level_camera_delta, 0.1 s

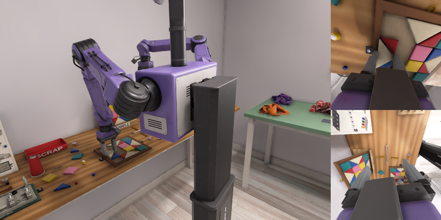R -133 244 1319, 0 100 0, 80 0 -60, 94. L -323 543 939, 0 100 0, 72 0 70, 48. Base. Camera 577, -2 33 94, 100 5 0

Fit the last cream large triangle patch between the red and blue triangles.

R500500500 L500506500500500500494 B500500500
